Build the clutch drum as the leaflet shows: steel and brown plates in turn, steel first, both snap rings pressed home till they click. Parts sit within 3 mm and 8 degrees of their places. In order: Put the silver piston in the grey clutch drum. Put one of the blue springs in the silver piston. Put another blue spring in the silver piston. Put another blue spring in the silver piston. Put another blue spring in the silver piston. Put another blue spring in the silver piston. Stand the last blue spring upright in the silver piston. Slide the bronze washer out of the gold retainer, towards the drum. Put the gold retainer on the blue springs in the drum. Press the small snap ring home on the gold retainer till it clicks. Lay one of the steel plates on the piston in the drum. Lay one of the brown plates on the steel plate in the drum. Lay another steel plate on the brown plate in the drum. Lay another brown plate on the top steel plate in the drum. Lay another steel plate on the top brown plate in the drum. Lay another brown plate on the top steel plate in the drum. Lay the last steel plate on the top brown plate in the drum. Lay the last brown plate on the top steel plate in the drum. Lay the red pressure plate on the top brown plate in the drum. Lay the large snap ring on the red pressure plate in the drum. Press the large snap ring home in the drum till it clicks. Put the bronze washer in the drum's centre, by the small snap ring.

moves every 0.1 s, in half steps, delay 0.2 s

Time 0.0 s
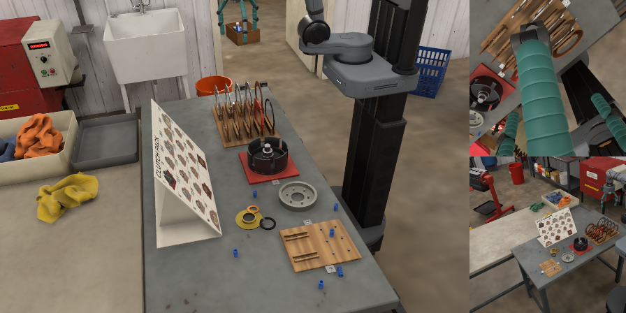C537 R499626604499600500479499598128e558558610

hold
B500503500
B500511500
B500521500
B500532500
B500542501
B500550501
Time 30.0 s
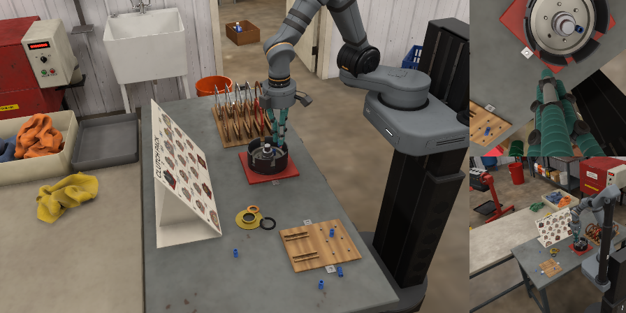C537 R524677507501600500479500598011e564564527

R456578549
R477582526
R490568508502500502500e465540500
R498540500
R502516498
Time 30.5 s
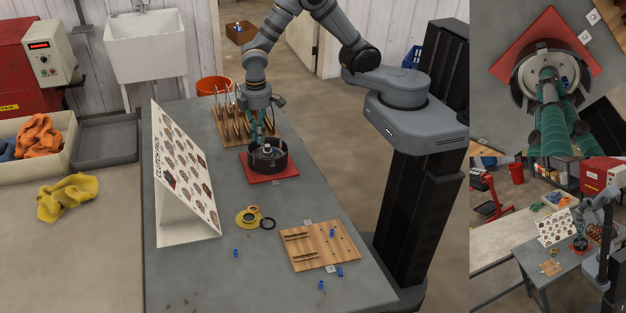C537 R510691524501600499479501598011e549574533

hold
hold
hold
R500510500
R500520500
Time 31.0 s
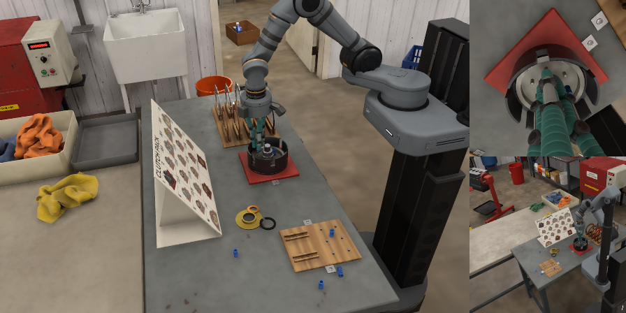C537 R509696524500600500479500598011e547577533

R498520500
R500516500
R500514500
R500516500
R500516500
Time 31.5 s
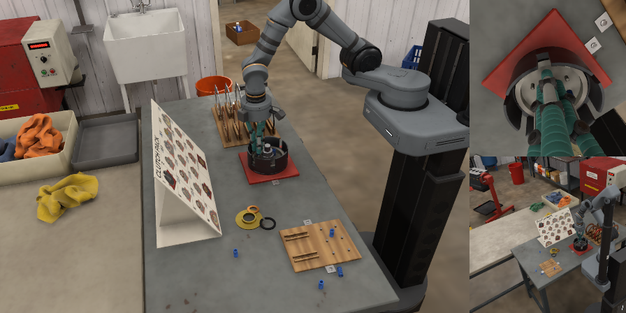C537 R509700524500600500479500598011e544580532

R500512500
R500506500
hold
hold
R500500500500500500508
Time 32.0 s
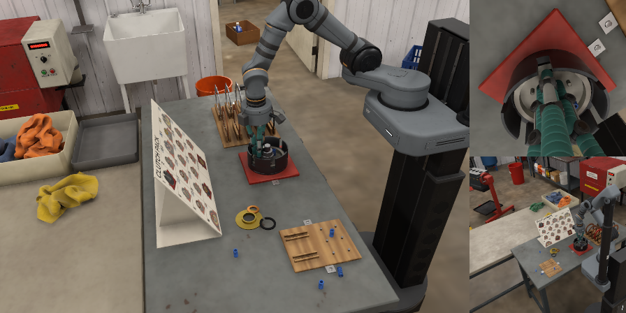C537 R509703524500600500479500598011e543582532

hold
hold
hold
R500496500
R500478500
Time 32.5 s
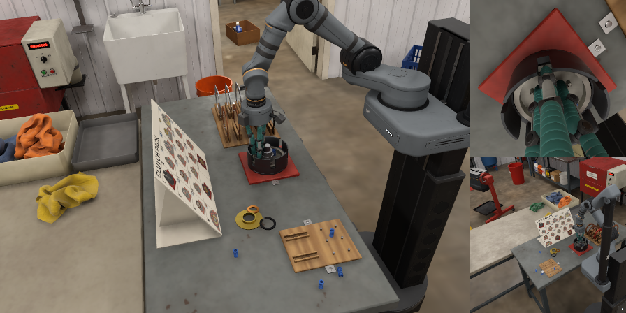C537 R509703524500600500479500598019e543582532

R500456500
R503430496
R507414487500500500503
R522414457
R540428428500500498504
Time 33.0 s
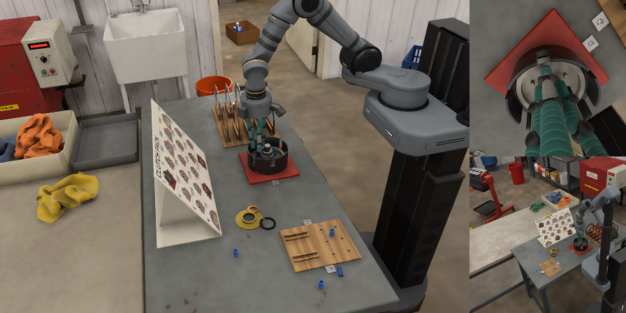C537 R509694524500600500479500598019e548576533

R553456402
R559486391
R560508387
R560518387500500498504
R562524390
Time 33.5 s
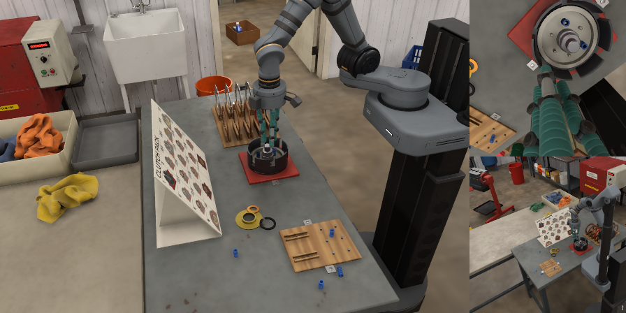C537 R520679504499600500479500598024e560566523

R561528391
R559530391e510518427
R559534391498500500504
R559536393
R557536393
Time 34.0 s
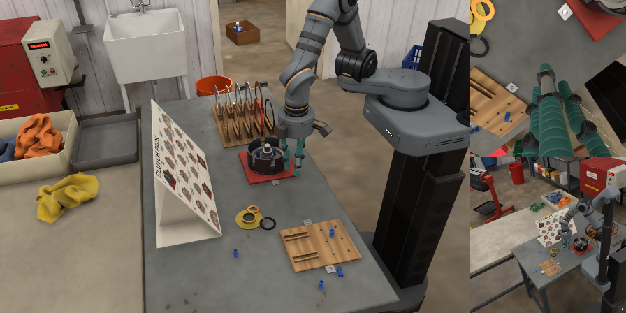C537 R537685473500600501479499598028e563568503

R555538392
R556538399500500500500
R547534415
R535526435
R519514465
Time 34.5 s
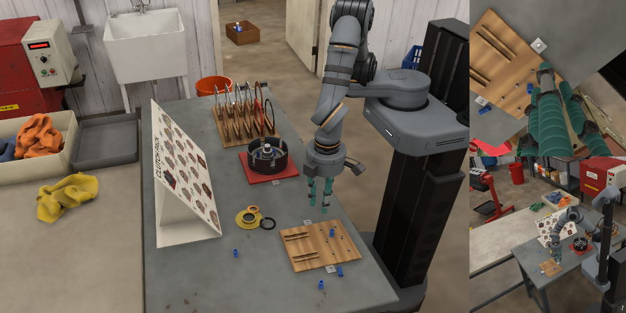C537 R553696444500600501479499598032e568577478

R507504487
hold
hold
R500518498498500500494
R499536496
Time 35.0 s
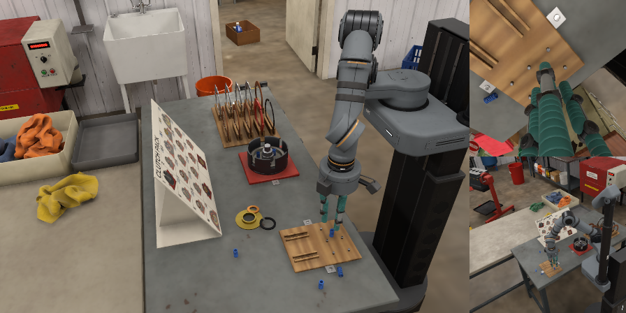C537 R558699434500600501479499598032e570580470

R499538496
R498530498
R500520498
R500510500
R500504500
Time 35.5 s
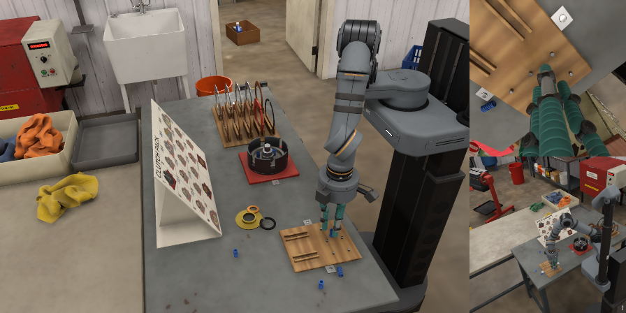C537 R558707434500600500479500598026e569585466

hold
hold
R500500500500500500482
hold
hold
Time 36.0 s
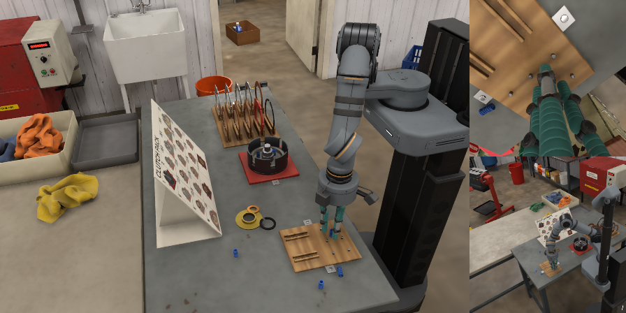C537 R558708434500600500479500598026e568586465

hold
hold
hold
hold
hold
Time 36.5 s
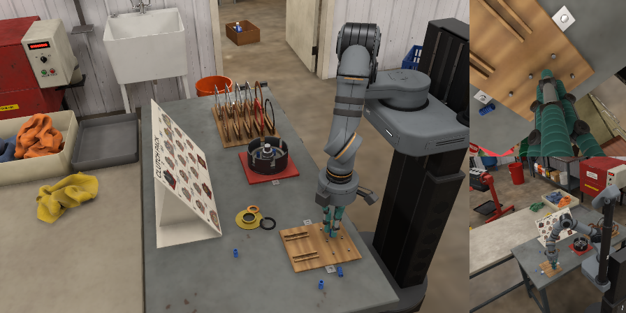C537 R558708434500600500479500598011e568586465

R490468522
R477438548
R463432578
R453442599
R447450608
R446456612
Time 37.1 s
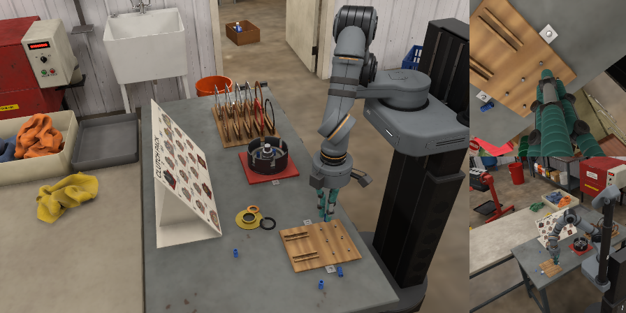C537 R553698443500600499479501598011e567578477

R446460612
R446464614
R444468614
R444474616
R444482616
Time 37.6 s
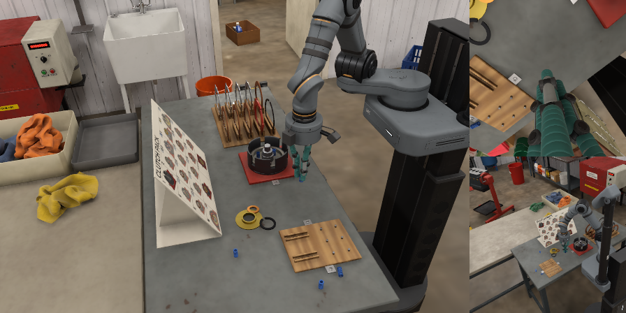C537 R538686473500600499479501598011e564568503

R444494616
R447518608
R452544595e462528548
R468564559
R487568524
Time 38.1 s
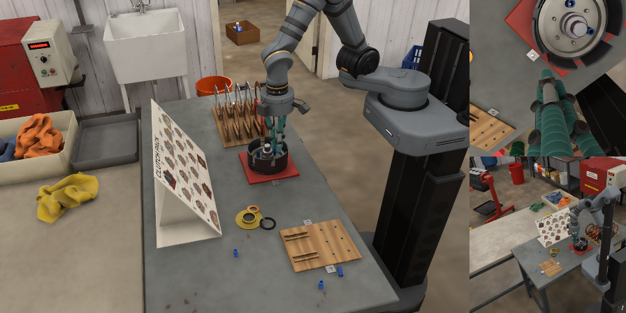C537 R524683505501600500479501598011e559567523

R497544504
R501516496500500502500
hold
hold
R498502500
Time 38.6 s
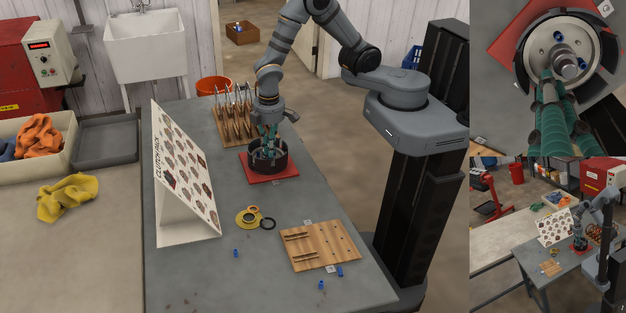C537 R519696513500600500479500598011e551574526

hold
R500502500
R500508500
R500518500
R498520498
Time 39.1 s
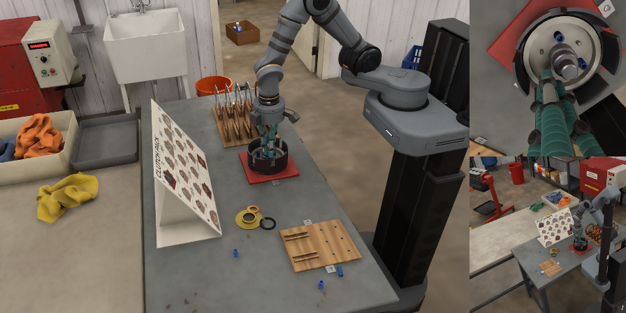C537 R519696513500600500479500598011e551574526

R500516498
R500514498
R502516500
R500516500
R500512500
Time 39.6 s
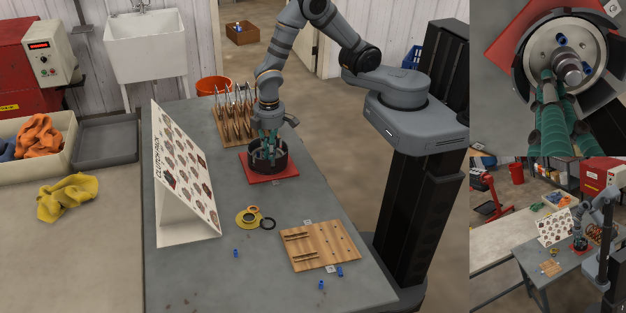C537 R519701513500600500479500598011e548577525

R500506500
hold
hold
R500500500500500500510
R498500500500500500508
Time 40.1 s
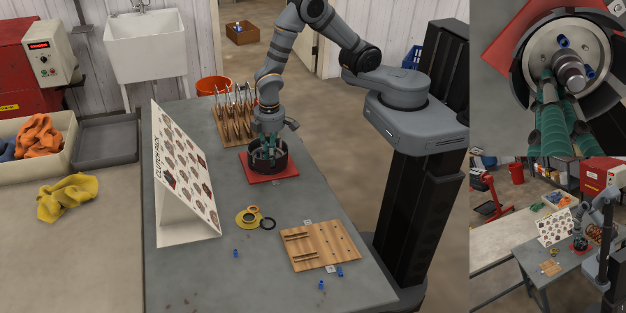C537 R519703513500600500479500598011e547579524

hold
R500500500
R500488500
R500468500
R500444498
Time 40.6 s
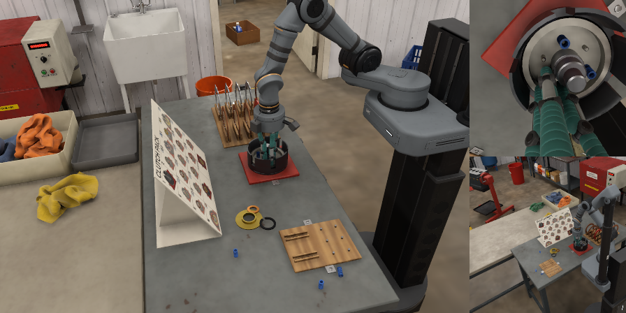C537 R519703513500600500479500598019e547579524

R499422496
R492416476500502500503
R480420443
R472442411500504500505
R466474390
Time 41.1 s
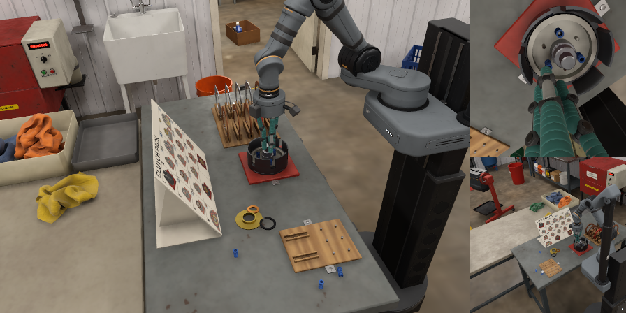C537 R518687511499600499480500598019e556570526

R461502383500504500500
R461516383500504502500
R463524385498504502504
R463528385497504504500
R463534385497504504500
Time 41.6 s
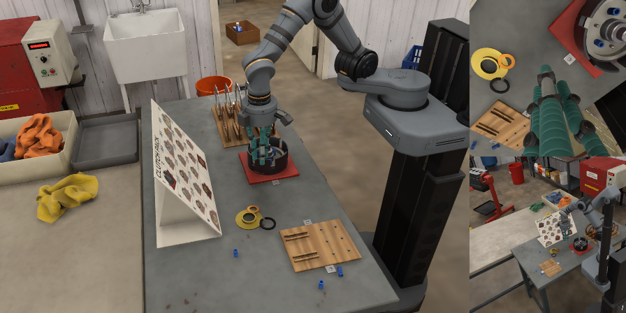C537 R509681483499600499483500599024e551573509

R463538385497504504500
R462540387497504504504
R462540387497504504500
R464542389497504504500
R464544389497504504500
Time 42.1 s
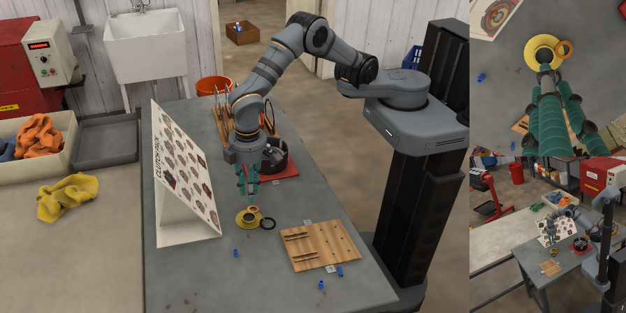C537 R499690452498600498487501599031e541588485

R466540402
R472534419
R479522447
R488510475
R493504493
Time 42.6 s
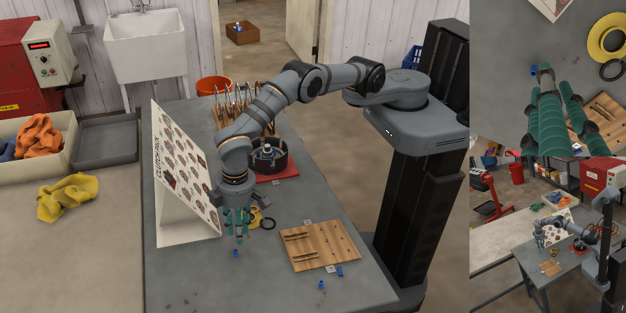C537 R491700424498600498490502599032e536610463

hold
hold
R500500500500500502500
hold
hold
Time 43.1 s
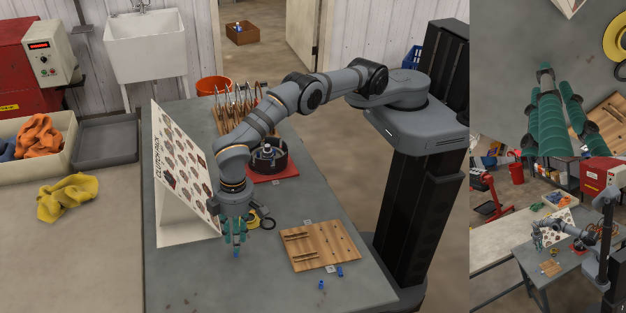C537 R490702421497600497490502599032e536614460

hold
R496524499500500500492
R494548499
R494550499
R496534501
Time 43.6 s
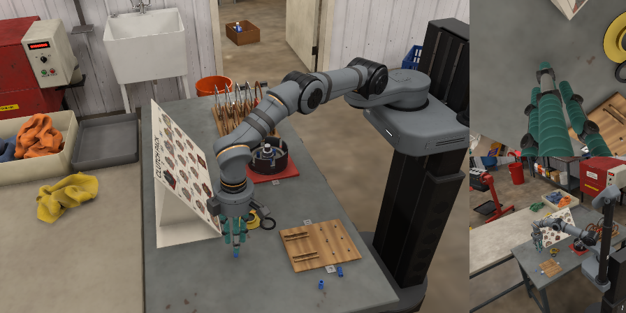C537 R489704421496600497490502599031e535614460

R498520500
R500510500
hold
R500502500
hold
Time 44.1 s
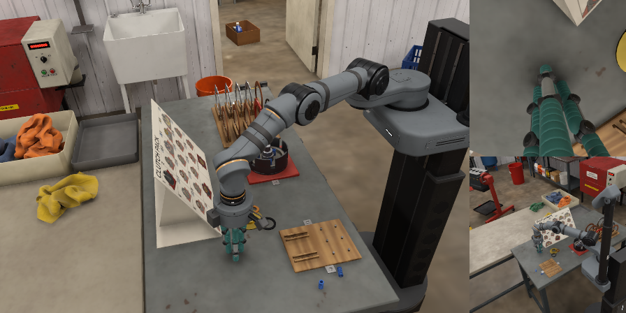C537 R489712421496600497490502599024e534621459

R500500500500502500476
hold
hold
hold
hold
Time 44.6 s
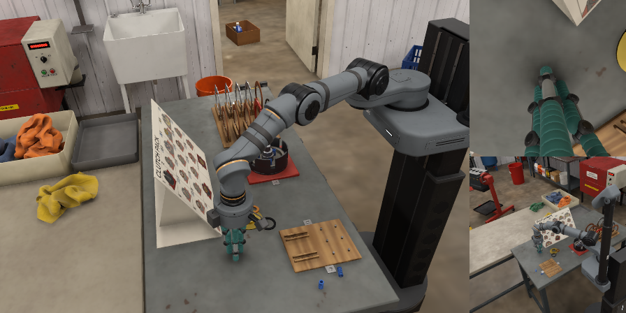C537 R488713421496600497491502600017e534621459

hold
hold
hold
hold
hold
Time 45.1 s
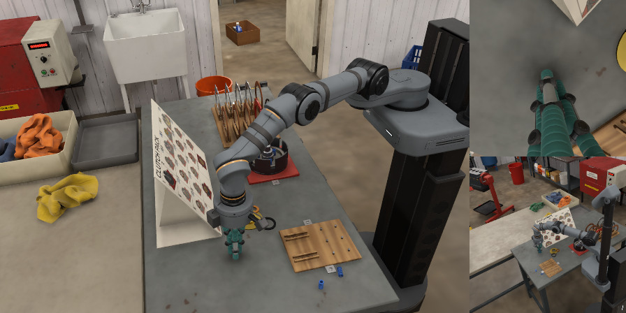C537 R488713421496600497491502600011e534621459

R508470524500502500500
R514440554500508500500e504418554
R520428587498514500500
R526436609499520496500
R531444616501526494500
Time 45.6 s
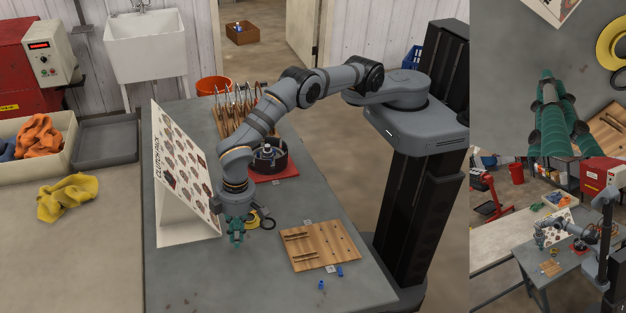C537 R490704428495600497494503600010e535611465

R531450618501528494500
R532454620501530496500
R531456624503534496500
R531460624503534494500
R530464622501534494500
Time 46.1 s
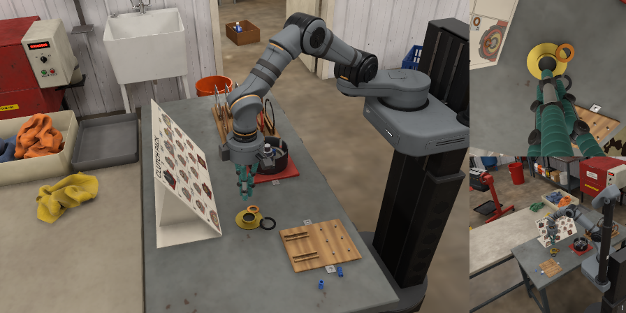C537 R498690460496600497520504598010e541587490

R530466622501536494500
R531470626503536494500
R531476626503534496500
R531482626503532496500
R531494628503530496500
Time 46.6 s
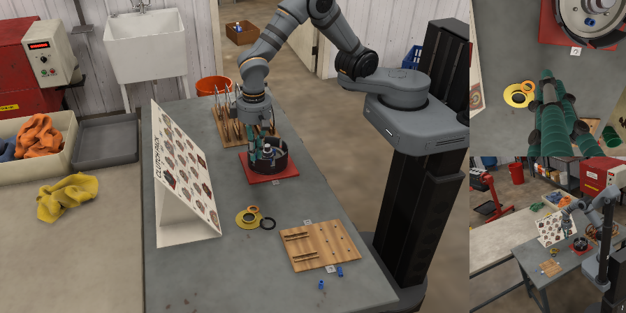C537 R507681494498600498550503587010e550573514

R531510624503528496500
R527544607502526498500
R519574583502522498500
R510582547502514498500
R503572517e464538505
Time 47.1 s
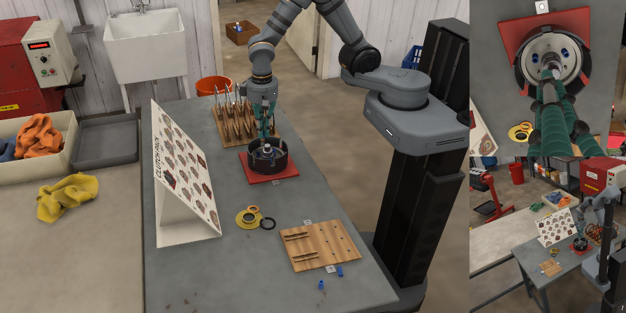C537 R515686525500600499571501570010e556569533

R502544502
R502514500500500502500
R500500500
hold
hold
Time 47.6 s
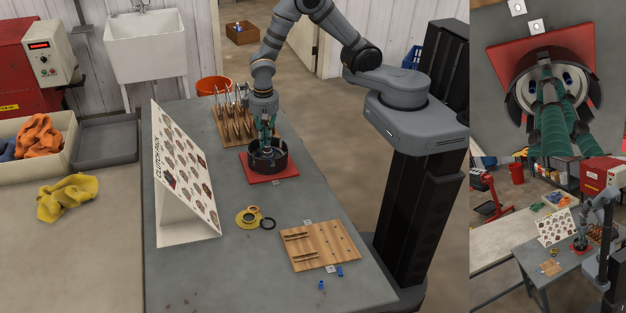C537 R516698530500600500574500567010e548576536

hold
R502508500
R502516500
R502520500
R502518500
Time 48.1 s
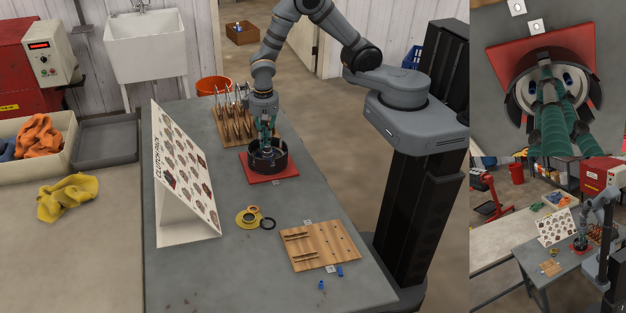C537 R516700529500600500574500567010e548576536

R500514500
R500512500
hold
hold
hold
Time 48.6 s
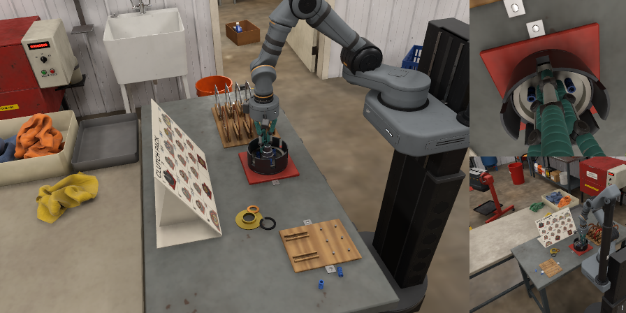C537 R516704529500600500574500567010e545579535

R500500500500500500510
R500500500500500500508
hold
hold
R500498502
R500480502
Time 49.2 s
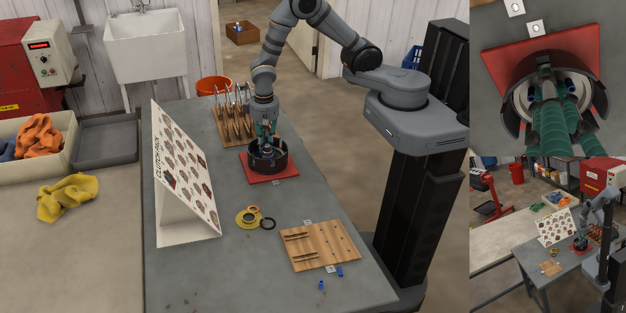C537 R516704529500600500574500567018e545579535

R500458500
R501432494
R503416482500502500503
R509416453
R515426419500500498504
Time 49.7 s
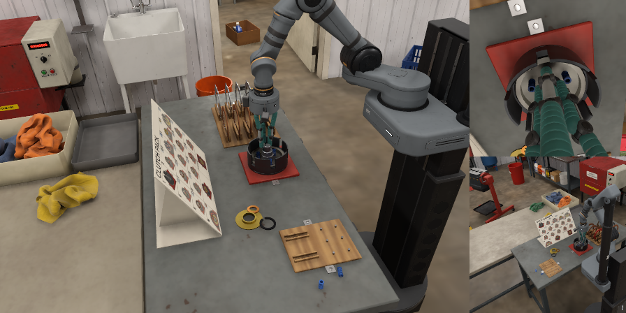C537 R516695529500600500574500567019e551574536

R520450394
R524476382
R525494379
R525500377500500500503
R525506377
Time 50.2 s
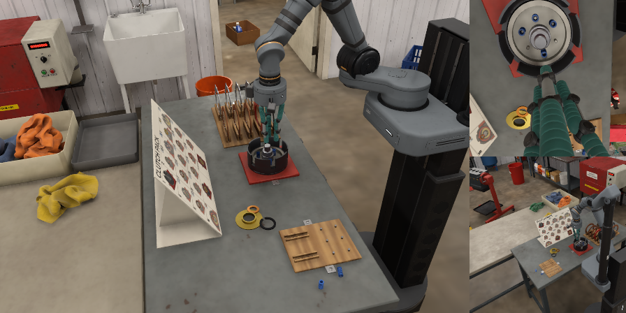C537 R520678507500600500575500567023e561565525

R525512379
R525514380
R525516380498500500503e494524422
R525520379e496530422
R525522380
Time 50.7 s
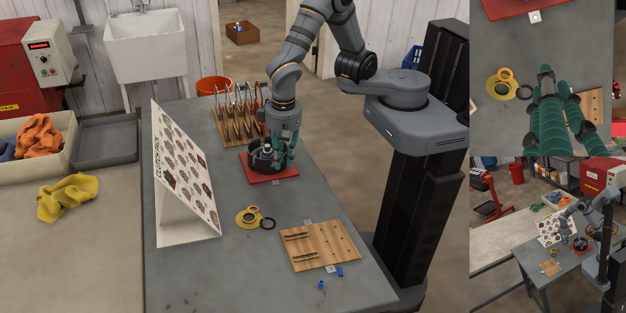C537 R527680474500600500575500567026e560568503

R525522380
R525524380
R524526382
R522526382500500500503
R522528382
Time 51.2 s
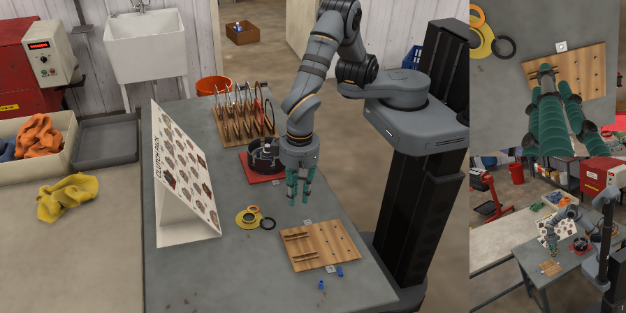C537 R534686441500600500575500567029e560577479

R522532382
R522534384
R521534390
R517536412
R512536439
